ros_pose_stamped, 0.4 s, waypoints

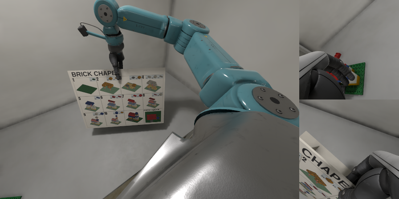R 487 -235 312, -44 40 -80, 58 -55 -60, 0, tips 16 39 124, 21 51 125, 7 52 125. L 339 382 152, -1 0 -100, -100 9 1, 45, tips 15 -17 124, 24 -76 125, 7 -77 125. Base. Head -47 49. Camera 128 -57 583, 45 -48 -75, -73 -68 0
right_pose: {position: {x: 0.4869, y: -0.2351, z: 0.3120}, orientation: {x: -0.871, y: -0.378, z: 0.127, w: 0.287}}
right_gripper: {position: 0.0000}
right_thumb: {thumb_x: 0.0156, thumb_y: 0.0394, thumb_z: 0.1244}
right_index: {index_x: 0.0213, index_y: 0.0510, index_z: 0.1251}
right_middle: {middle_x: 0.0072, middle_y: 0.0517, middle_z: 0.1251}
left_pose: {position: {x: 0.3390, y: 0.3821, z: 0.1520}, orientation: {x: 0.673, y: -0.739, z: -0.004, w: 0.002}}
left_gripper: {position: 0.0448}
left_thumb: {thumb_x: 0.0153, thumb_y: -0.0167, thumb_z: 0.1241}
left_index: {index_x: 0.0237, index_y: -0.0763, index_z: 0.1249}
left_middle: {middle_x: 0.0066, middle_y: -0.0767, middle_z: 0.1249}
base: {forward: 0.0000, left: 0.0000, turn_left: 0.000}
head: {pan: -0.818, tilt: 0.849}

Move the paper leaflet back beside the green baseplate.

right_pose: {position: {x: 0.4742, y: -0.0769, z: 0.3137}, orientation: {x: -0.811, y: -0.490, z: 0.165, w: 0.272}}
right_thumb: {thumb_x: 0.0225, thumb_y: 0.0754, thumb_z: 0.1044}
right_index: {index_x: 0.0187, index_y: 0.0298, index_z: 0.1140}
right_middle: {middle_x: 0.0048, middle_y: 0.0380, middle_z: 0.1177}
left_pose: {position: {x: 0.3389, y: 0.3823, z: 0.1519}, orientation: {x: 0.673, y: -0.740, z: -0.003, w: 0.001}}
left_gripper: {position: 0.0449}
left_thumb: {thumb_x: 0.0155, thumb_y: -0.0168, thumb_z: 0.1241}
left_index: {index_x: 0.0238, index_y: -0.0762, index_z: 0.1250}
left_middle: {middle_x: 0.0066, middle_y: -0.0766, middle_z: 0.1249}
head: {pan: -0.817, tilt: 0.849}
